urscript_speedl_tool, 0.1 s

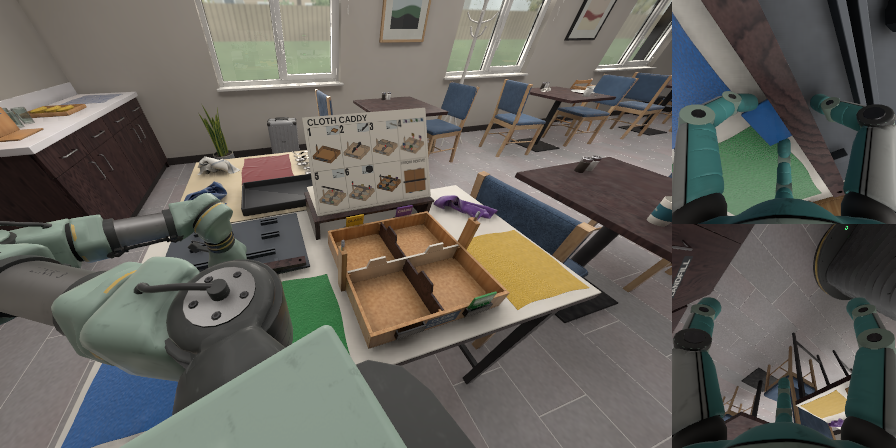R 481 302 -264, 0 100 0, -53 0 85, 142, tips 0 -82 147, 71 41 147, -71 41 147. L -269 526 383, -2 100 5, -28 -5 96, 67, tips 0 41 143, 36 -20 143, -36 -21 143. Base. Head 58 40. Camera 543, 0 64 77, 100 0 0

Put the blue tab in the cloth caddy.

speedl(in_tool([0.000, 0.000, 0.000, 0.00, 0.00, 0.00]), a=5) # right
rq_move(0) # right
set_thumb([0.000, 0.000, 0.000]) # right
set_index([0.000, 0.000, 0.000]) # right
set_middle([0.000, 0.000, 0.000]) # right
speedl(in_tool([0.000, 0.000, 0.000, 0.00, 0.00, 0.00]), a=5) # left
rq_move(162) # left
set_thumb([0.000, 0.000, 0.000]) # left
set_index([0.000, 0.000, 0.000]) # left
set_middle([0.000, 0.000, 0.000]) # left
set_base([0.000, 0.000, 0.00])
set_head([0.00, 0.00])
